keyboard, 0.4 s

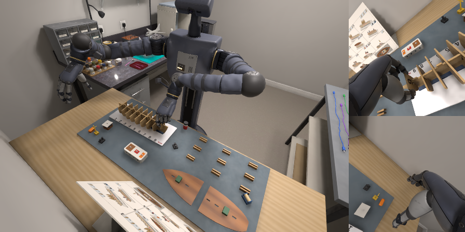R -405 436 595, 0 100 0, -45 0 -89, 96, tips 15 -12 123, 21 106 124, 4 106 125, -13 107 122, -28 104 102. L -28 569 572, -1 100 -2, 50 3 86, 26, tips 14 -18 124, 15 -73 125, 6 -46 63, -10 -43 56, -22 -41 51. Base. Camera 671, 4 67 74, 100 -6 0

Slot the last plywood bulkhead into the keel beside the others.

L> f19 x15
